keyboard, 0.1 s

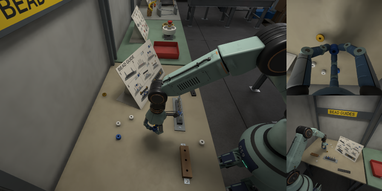R 54 625 386, 0 100 0, -53 0 -85, 22, tips 0 -20 146, 17 10 146, -16 9 146. Base. Camera 703, -1 71 70, 100 1 0

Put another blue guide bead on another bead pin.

> d15 r5 w16 e1 x15
